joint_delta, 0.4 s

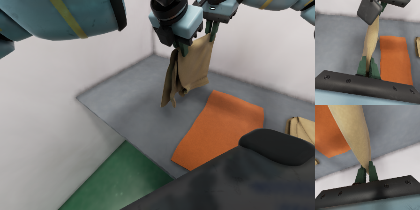R joints 155 50 -99 87 85 -110 98, 565 -405 1104, 21 -36 -91, 92 39 5, 9. L joints 144 -9 -80 70 -85 68 16, 494 -235 1103, 28 -54 -80, -92 -38 -7, 10. Torso joints 332. Base. Head -23 48. Camera 210 -31 1231, 62 -26 -74, -39 -92 0

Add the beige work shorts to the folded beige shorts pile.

R500499500498500500499497 L500500500500500500499496 B512511442
